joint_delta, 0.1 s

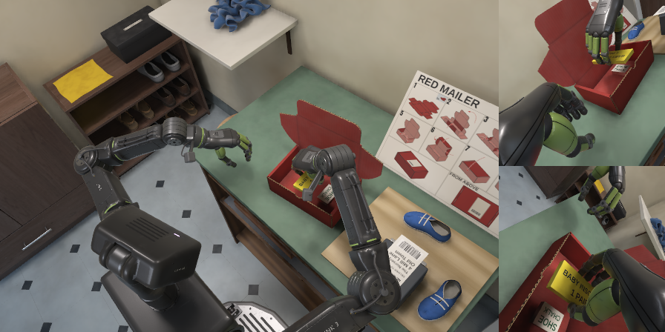R joints 86 13 -62 78 91 -77 -39, 517 61 110, 24 4 -97, -12 99 1, 45, tips 15 18 124, 21 78 125, 4 79 125, -13 73 122, -27 75 109. L joints 67 86 -49 128 92 -54 21, 416 257 117, 16 -24 -96, -88 41 -25, 32, tips 15 -23 125, 21 -70 125, 4 -70 125, -12 -71 121, -27 -73 109. Torso joints 239. Base. Camera 82 -394 1025, 30 54 -79, 74 -66 -17

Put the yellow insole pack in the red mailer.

R507449474461491531507485t500512498i500491499m500496500r500500500l500500500 L502498502499501496501501t500500500i500500500m500500500r500500500l500499500 T499 B500500500
